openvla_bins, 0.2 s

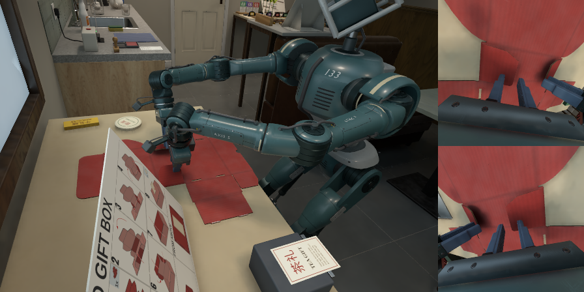R -172 -7 894, 6 98 21, -35 -17 92, 28. L -133 53 809, -20 58 79, -30 -81 51, 28. Base. Camera 1334, 8 -83 -54

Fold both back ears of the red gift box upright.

128 134 131 128 128 128 65 127 133 132 128 128 128 64 128 128 128
